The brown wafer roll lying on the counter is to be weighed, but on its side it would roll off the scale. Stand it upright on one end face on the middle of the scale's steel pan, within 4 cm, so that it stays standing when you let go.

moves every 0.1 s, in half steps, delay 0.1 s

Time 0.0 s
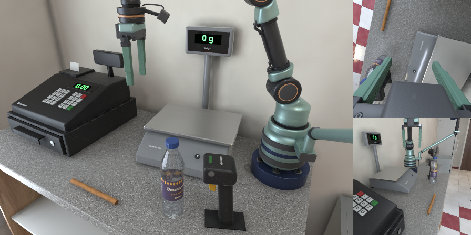C527 R473554410501600500523500597080

hold
R495500496
R486502487
R470508473500502500500
R451516460500506500500
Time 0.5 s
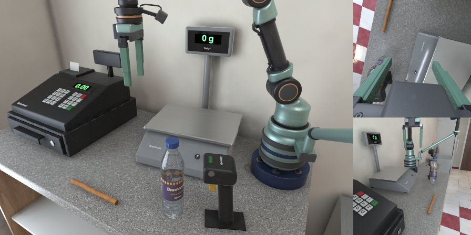C527 R468555406501600500524500597080

R436532448500512500500
R424550439501518502500
R425570436499522503500
R431586444499524503464
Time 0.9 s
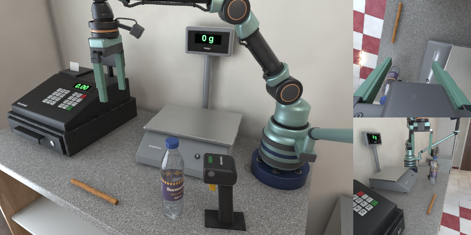C527 R453567394501600500537500593080

R441600452499522503500
R451610458499520503500
R460612467501514502500
R468610474500508500500
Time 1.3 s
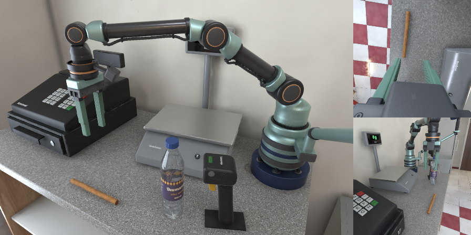C527 R444587386500600500548500588044

R477598483
R484580488
R489558492
R493536495
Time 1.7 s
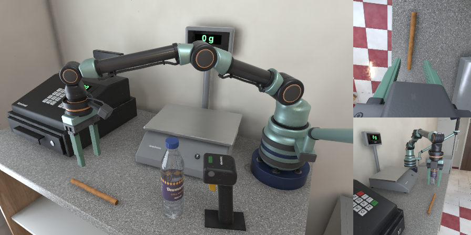C527 R441605383501600500549499587044

R496518497
hold
hold
hold
